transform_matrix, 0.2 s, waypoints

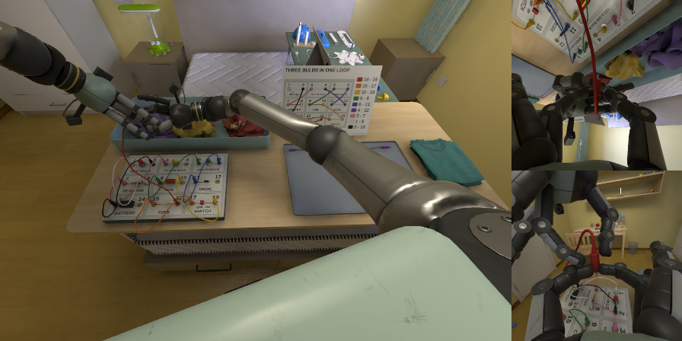R 677 148 290, 7 100 1, 100 -7 -1, 5, tips 0 -13 129, 23 83 143, 0 9 130, -23 82 143. L 671 151 316, 22 -45 -86, 89 45 0, 22, tips 0 21 145, 23 -103 129, 0 -19 147, -23 -103 129. Base. Head -19 54. Camera 126 -22 684, 55 -19 -81, -32 -95 0
right matrix: 0.008 0.997 0.074 0.677 -0.009 -0.074 0.997 0.148 1.000 -0.009 0.008 0.290; gripper: 0.005; thumb: 0.000 -0.013 0.129; index: 0.023 0.083 0.143; middle: 0.000 0.009 0.130; ring: -0.023 0.082 0.143
left matrix: -0.390 0.893 0.224 0.671 0.771 0.450 -0.450 0.151 -0.503 -0.002 -0.865 0.316; gripper: 0.022; thumb: 0.000 0.021 0.145; index: 0.023 -0.103 0.129; middle: 0.000 -0.019 0.147; ring: -0.023 -0.103 0.129
base: 0.000 0.000 0.000
head: -0.323 0.944

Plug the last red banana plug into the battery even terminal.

right matrix: 0.008 0.997 0.074 0.676 -0.009 -0.074 0.997 0.148 1.000 -0.008 0.009 0.291; gripper: 0.000; thumb: 0.000 -0.011 0.127; middle: 0.000 0.005 0.128
left matrix: -0.390 0.893 0.225 0.672 0.771 0.451 -0.450 0.148 -0.503 -0.002 -0.864 0.316; gripper: 0.013; thumb: 0.000 0.016 0.145; middle: 0.000 -0.014 0.147; ring: -0.023 -0.102 0.129
head: -0.321 0.944
